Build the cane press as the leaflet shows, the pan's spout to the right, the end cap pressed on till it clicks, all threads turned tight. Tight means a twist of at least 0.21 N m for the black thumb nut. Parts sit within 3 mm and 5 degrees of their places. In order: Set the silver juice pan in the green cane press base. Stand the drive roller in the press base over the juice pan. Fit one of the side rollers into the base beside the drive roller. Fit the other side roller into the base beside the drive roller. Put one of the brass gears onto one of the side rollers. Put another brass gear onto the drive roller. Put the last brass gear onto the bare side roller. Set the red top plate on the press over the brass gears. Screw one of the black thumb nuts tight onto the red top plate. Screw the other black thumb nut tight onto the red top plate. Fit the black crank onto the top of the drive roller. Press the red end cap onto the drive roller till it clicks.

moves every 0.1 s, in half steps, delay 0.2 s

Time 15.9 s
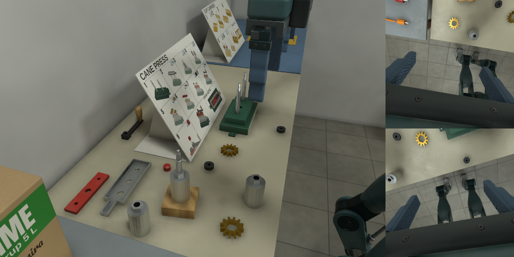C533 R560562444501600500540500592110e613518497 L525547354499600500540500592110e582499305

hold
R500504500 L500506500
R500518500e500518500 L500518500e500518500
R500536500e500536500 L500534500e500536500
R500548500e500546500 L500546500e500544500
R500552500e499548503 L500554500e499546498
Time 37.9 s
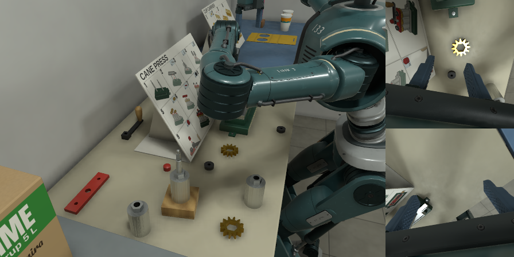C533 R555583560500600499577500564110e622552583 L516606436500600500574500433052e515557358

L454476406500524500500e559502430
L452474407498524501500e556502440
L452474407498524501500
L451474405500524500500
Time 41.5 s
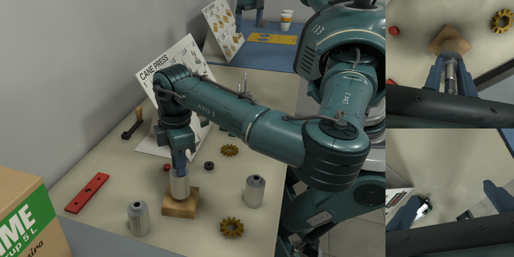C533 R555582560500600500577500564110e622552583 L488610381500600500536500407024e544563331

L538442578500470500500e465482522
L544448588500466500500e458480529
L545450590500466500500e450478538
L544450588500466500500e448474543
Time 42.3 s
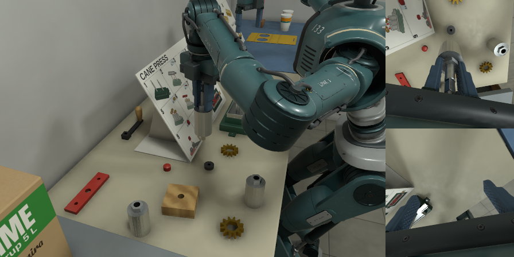C533 R555583560500600500577500564110e622552583 L505586415500600500574500432024e525553346

L546462594500464500500e455456577
L545464594500462500500e460454586
L545468594500462500500e468452589
L547472595500462500500e475450593
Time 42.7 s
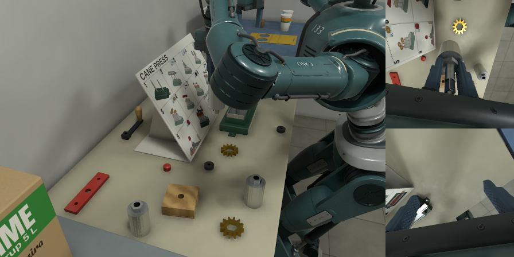C533 R555583560500600500577500564110e622552583 L515579435500600500589500454024e515544363

L548476597500462500500e483452596
L548478597503462501500e490456598
L548480597503462501500e499458599
L548482597500462500500e508458600
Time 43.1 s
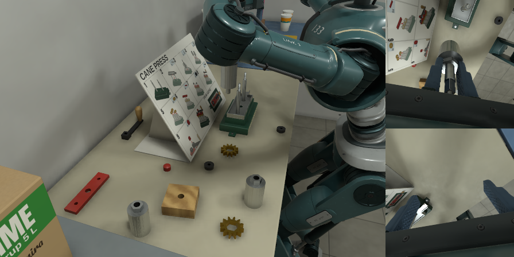C533 R555583560500600500577500564110e622552583 L525574456500600500598500481024e511534384

L548484597500462500500e515460601
L545494594500464500500e519470595
L540514583502468499500e519484583
L524552551502478499500e503510552
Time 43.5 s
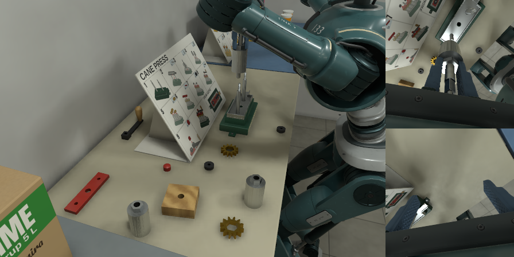C533 R555583560500600500577500564110e622552583 L535572477500600499600500508024e514526406

L506586517e486530520
L499600498e481540507
L499594496e483540506
L500574500e486534508
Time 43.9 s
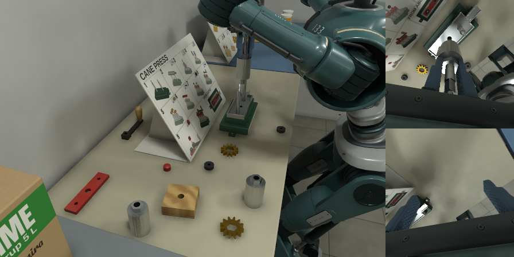C533 R555583560500600500577500564110e622552583 L539588484500600500598500518024e513530413

L500552500e492522507
L500524500
L499504498
hold
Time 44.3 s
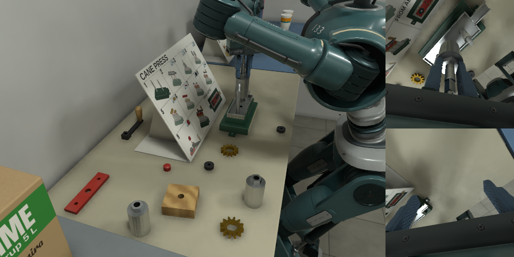C533 R555583560500600500577500564110e622552583 L539601484500600500598500518024e511536415

hold
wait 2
L500506500
L501516502503500501500
L502518499
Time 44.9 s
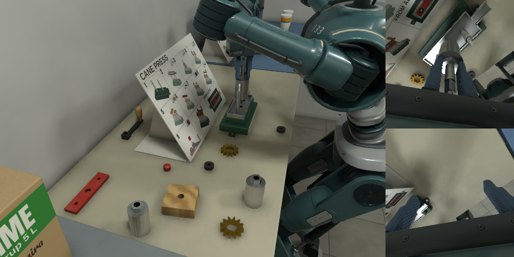C533 R555583560500600500577500564110e622552583 L538602484500600500598500518024e510536415

L500512500
L500510500
L500510500
L502514499
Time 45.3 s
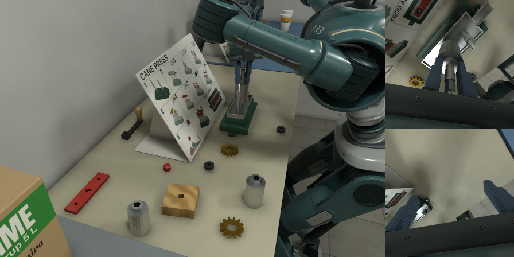C533 R555583560500600500577500564110e622552583 L538606484500600501598500518024e510538415

L502518499
L500518500
L500512500
L500504500
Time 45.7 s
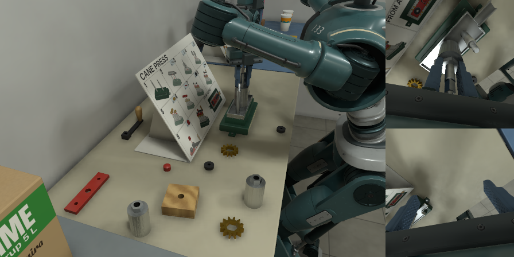C533 R555583560500600500577500564110e622552583 L539609484500600501598500518024e509540416

hold
hold
L500504500500500500522
hold
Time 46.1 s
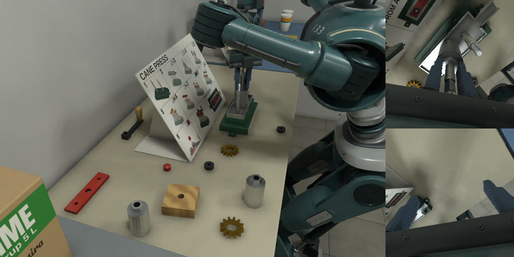C533 R555583560500600500577500564110e622552583 L539611484500600501598500518024e509541416

hold
hold
hold
hold
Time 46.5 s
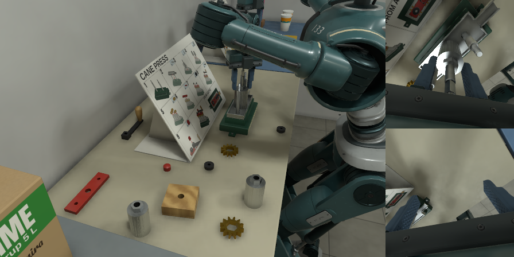C533 R555583560500600500577500564110e622552583 L538611484500600501598500518046e509541416

L500496500
L500476500
L499448498500500500506
L497420493
L495408482502504499500e510456464
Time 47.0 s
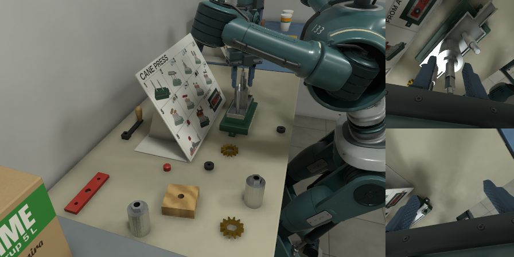C533 R555583560500600500577500564110e622552583 L538606484500600501598500518046e510539415

L488428451506512500500
L479456418511520500500
L474480399511524500500
L473490395510524498500
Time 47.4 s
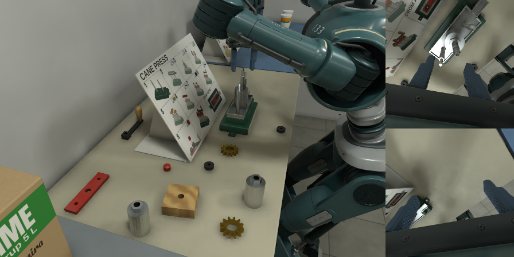C533 R555583560500600499577500564110e622552583 L536590474500600506600500510052e510533400

L475496394510524498500e517534359
L479500395512524498500e532540359
L483504393513524499500e547548360
L487508394510524498500e561552368
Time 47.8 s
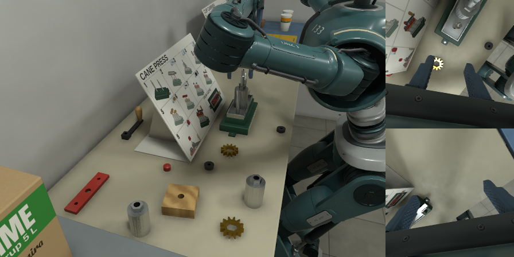C533 R555582560500600499577500564110e622552583 L530589448503599516599499489052e513541369

L494512393510524498500
L498518394509522496500
L504522393509522496500
L509526394509522496500
